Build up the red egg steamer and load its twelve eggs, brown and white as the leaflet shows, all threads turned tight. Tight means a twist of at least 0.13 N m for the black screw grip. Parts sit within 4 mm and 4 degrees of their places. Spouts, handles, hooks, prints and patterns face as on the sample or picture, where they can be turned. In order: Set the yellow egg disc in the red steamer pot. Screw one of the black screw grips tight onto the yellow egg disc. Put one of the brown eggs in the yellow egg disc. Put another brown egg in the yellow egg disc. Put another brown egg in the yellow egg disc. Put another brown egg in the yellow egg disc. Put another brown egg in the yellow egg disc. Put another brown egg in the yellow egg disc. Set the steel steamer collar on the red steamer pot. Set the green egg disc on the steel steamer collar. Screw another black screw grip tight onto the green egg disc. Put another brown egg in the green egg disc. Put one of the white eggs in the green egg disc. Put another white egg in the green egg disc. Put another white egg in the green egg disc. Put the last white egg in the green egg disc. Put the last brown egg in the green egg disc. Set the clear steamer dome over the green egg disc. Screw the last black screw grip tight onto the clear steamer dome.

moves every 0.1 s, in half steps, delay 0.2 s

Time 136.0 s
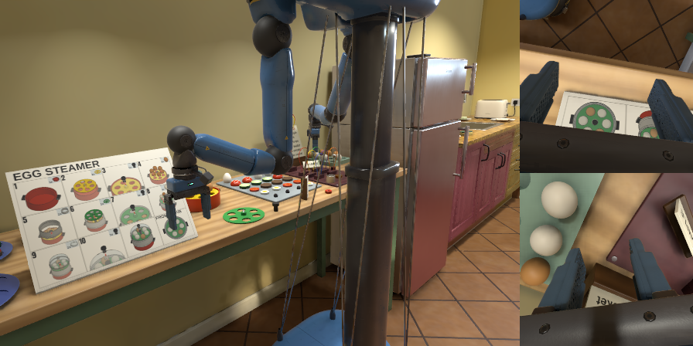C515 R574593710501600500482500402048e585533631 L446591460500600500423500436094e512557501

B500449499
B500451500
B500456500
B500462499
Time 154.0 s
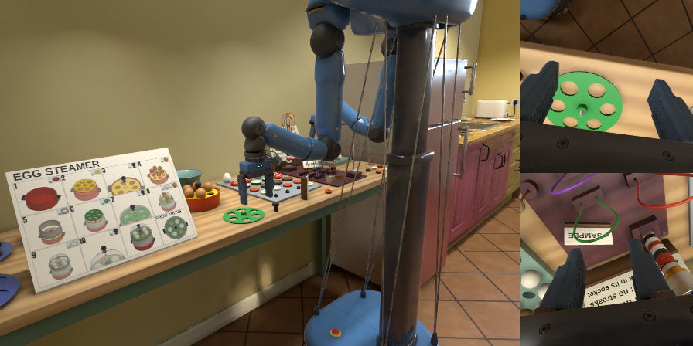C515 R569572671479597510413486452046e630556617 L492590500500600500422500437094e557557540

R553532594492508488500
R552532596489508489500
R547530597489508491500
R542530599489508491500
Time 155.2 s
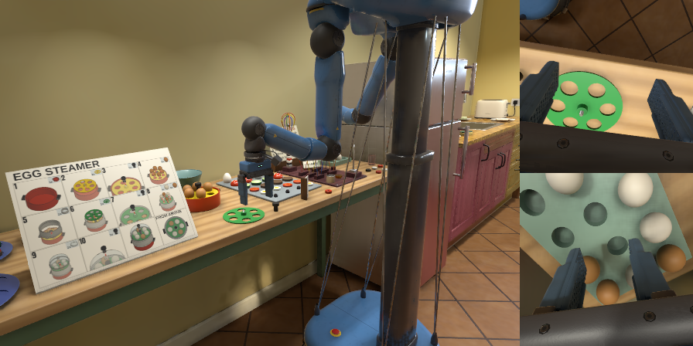C515 R597593736493600497405493469046e624537661 L492590500500600500422500437094e557557540

R505514519502502501500
hold
R500498500
hold
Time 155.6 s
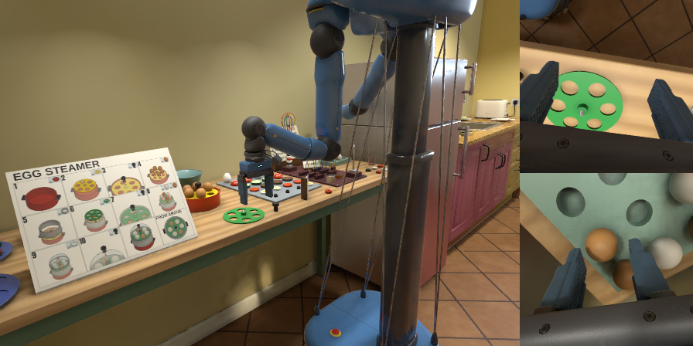C515 R600598747494600498404493472046e623528671 L492590501500600500422500437094e558557540

R499500502500498500500
R501504503501480498500
R504510501501462496500
R504524501501470498500
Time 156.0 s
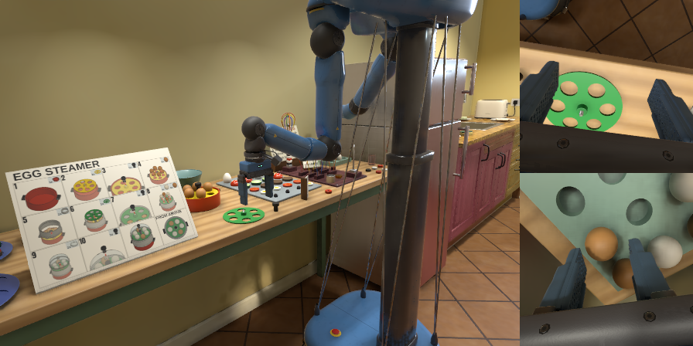C515 R600598747494600498404493472046e623528671 L492590500500600500422500437094e558557540

R502536501500488500500
R500534500500496500500
R500526500500498500487
R500512500
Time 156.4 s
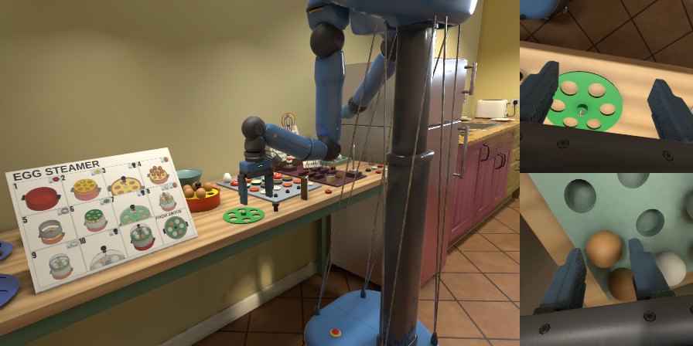C515 R600603747495600497412495453046e623525674 L492590500500600500422500437094e558557540

hold
R501500498
hold
hold
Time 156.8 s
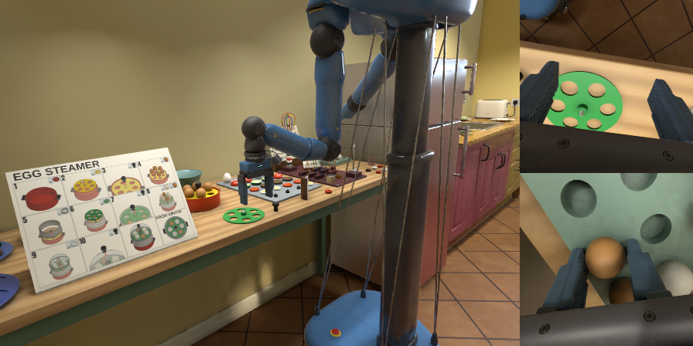C515 R600607747495600497412495452037e622524675 L492590500500600500422500437094e558557540

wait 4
R501500498
hold
hold
R501482498
R501460496
R497432490
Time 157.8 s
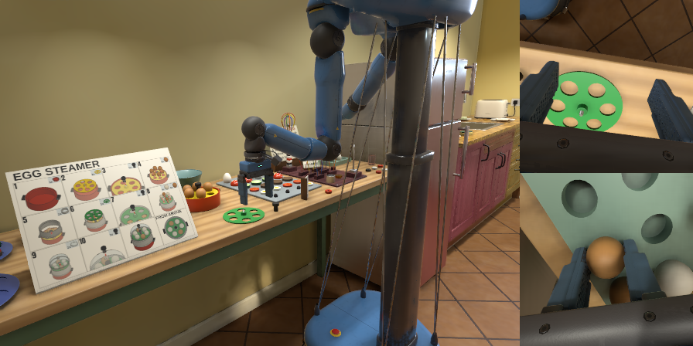C515 R600607747495600497412495452037e622524675 L492590500500600500422500437094e558557540

R493412475500502500500
R488414450500506500500
R483426424498510499500
R476442409498512499500
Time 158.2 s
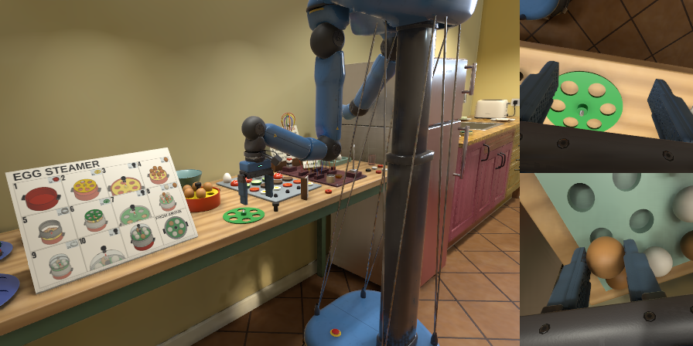C515 R600593744495600498412495453037e623531668 L492590500500600500422500437094e558557540

R474456403500512500500
R475462402509512506500
R474462403517512511500
R472460404520512515500
